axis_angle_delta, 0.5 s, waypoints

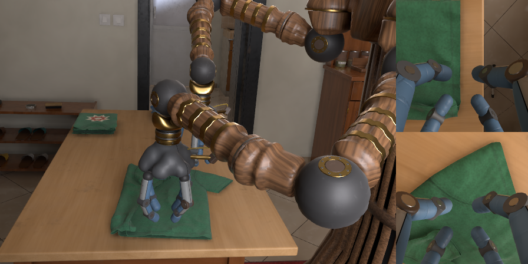R 505 -122 85, 0 0 -100, 28 96 0, 46, tips 0 -33 179, 33 0 179, 0 33 179, -33 0 179. L 618 208 84, 1 0 -100, -65 76 -1, 46, tips 0 33 179, 33 0 179, 0 -33 179, -33 0 179. Base. Camera 655 1064 584, -12 -94 -33, -99 10 5

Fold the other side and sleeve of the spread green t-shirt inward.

right position: -4.7 0.6 0.0; rotation: 0.00 0.00 1.00 9.6; gripper: 4.7; thumb: 0.0 0.0 0.0; index: 0.0 0.0 0.0; middle: 0.0 0.0 0.0; ring: 0.1 0.0 0.0
left position: -5.1 -0.9 0.4; rotation: 0.01 0.01 -1.00 31.4; gripper: 4.6; thumb: 0.0 -0.1 0.0; index: 0.0 0.0 0.0; middle: 0.0 0.0 0.0; ring: 0.1 0.0 0.0
